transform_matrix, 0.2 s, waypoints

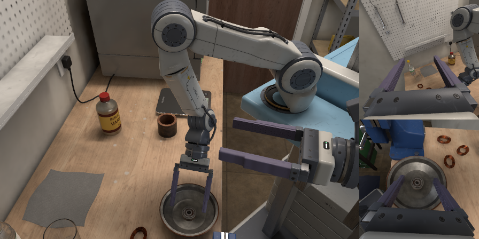R 609 -202 46, 56 45 -70, 63 -78 1, 80. L 639 -62 446, 50 -86 -7, -86 -49 -17, 80. Camera 901 136 775, -46 -58 -67, -78 62 -1
right matrix: 0.536 0.630 0.562 0.609 0.443 -0.777 0.447 -0.202 0.718 0.009 -0.696 0.046; gripper: 0.080
left matrix: -0.114 -0.857 0.503 0.639 -0.146 -0.486 -0.862 -0.062 0.983 -0.172 -0.070 0.446; gripper: 0.080

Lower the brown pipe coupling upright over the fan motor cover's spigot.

right matrix: 0.588 0.538 0.604 0.611 0.376 -0.843 0.385 -0.246 0.716 0.001 -0.698 0.077
left matrix: -0.114 -0.857 0.503 0.638 -0.146 -0.486 -0.862 -0.062 0.983 -0.172 -0.070 0.446
